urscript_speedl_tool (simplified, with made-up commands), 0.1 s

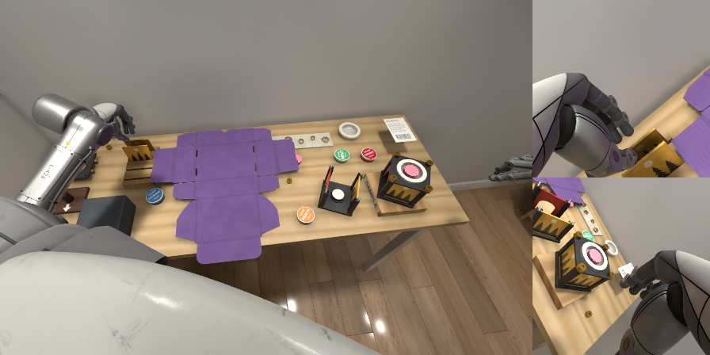R 557 466 264, 16 97 20, -53 -9 85, 104, tips 9 -10 133, 25 112 135, 7 113 135, -11 113 131. L -435 565 542, -1 99 10, 0 10 -99, 15, tips 16 -35 135, 26 -66 135, 7 -66 135, -11 -43 71. Base. Head 24 56. Camera 1512, 0 83 56, 100 0 0

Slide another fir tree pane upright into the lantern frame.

right: speedl(in_tool([0.000, 0.000, 0.000, 0.00, 0.00, 0.00]), a=5)
right: rq_move(0)
right: set_thumb([0.000, 0.000, 0.000])
right: set_index([0.000, 0.000, 0.000])
right: set_middle([0.000, 0.000, 0.000])
right: set_ring([0.000, 0.000, 0.000])
left: speedl(in_tool([-0.047, 0.009, 0.023, -0.04, 0.03, -0.36]), a=5)
left: rq_move(218)
left: set_thumb([0.000, 0.000, 0.000])
left: set_index([0.000, 0.000, 0.000])
left: set_middle([0.000, 0.000, 0.000])
left: set_ring([0.000, 0.000, 0.000])
set_base([0.000, 0.000, 0.00])
set_head([0.00, 0.00])
